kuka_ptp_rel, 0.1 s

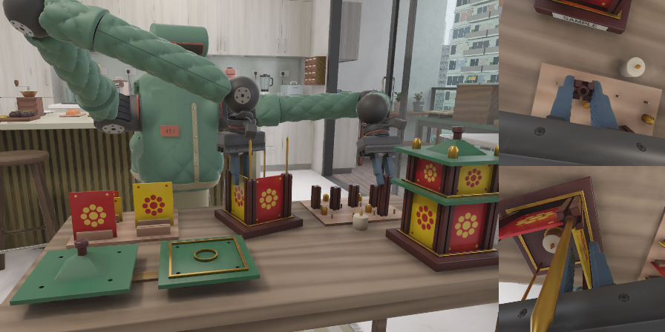R joints 122 15 -117 107 -63 66 65, 656 104 887, 0 0 -100, 24 -97 0, 20. L joints 119 82 -116 120 78 -68 -143, 692 499 868, 45 -2 -89, -5 -100 0, 21. Torso joints 460. Camera 1490 -108 1115, -94 26 -22, 27 96 1

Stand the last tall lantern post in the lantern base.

R: PTP_REL {A1 0.09, A2 0.04, A3 0.11, A4 -0.08, A5 0.13, A6 0.17, A7 -0.10}
L: PTP_REL {A1 0.10, A2 0.07, A3 0.14, A4 0.02, A5 0.14, A6 -0.20, A7 -0.10}
L: GRIP(0.0)
